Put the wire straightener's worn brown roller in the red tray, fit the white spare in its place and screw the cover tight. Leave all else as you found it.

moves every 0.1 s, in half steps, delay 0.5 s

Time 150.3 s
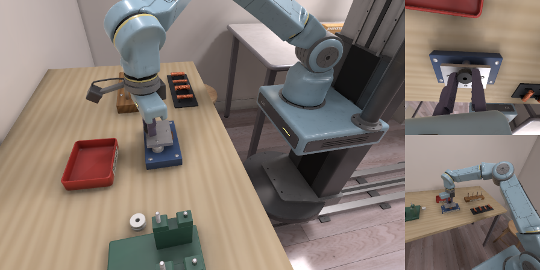C540 R471581355498600500451499587024e510508424

R514498502499600502500e536466471
R513500498499598502500e525478481
R515500492500600500500
R516500490500602500500
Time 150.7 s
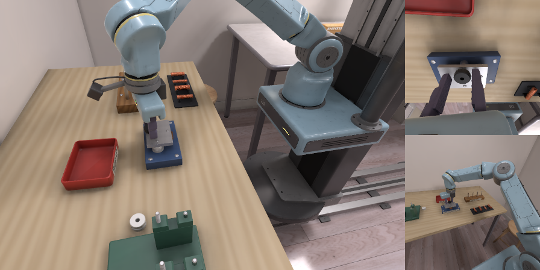C540 R471581357499600501464499593037e512506423

R512500489499602502500
R509500486499604502500
R505500483498606499500
R503500482498606499500
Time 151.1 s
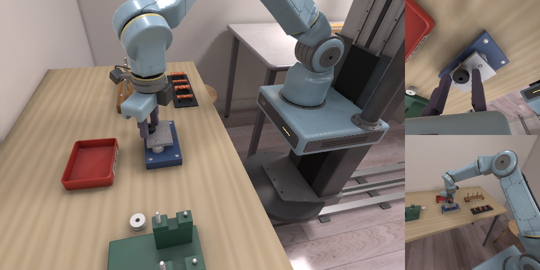C540 R475581357499600501547500588037e522496414

R498500485500608500500
R495500482502610501500
R492500485500610500500
R490502486500612500500
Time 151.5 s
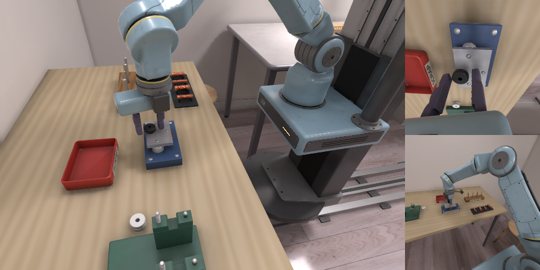C540 R477581354499600501596501528037e527494408

R485500489500614500500
R484500491500614500500
R482500497500614500500
R481500500500616500500
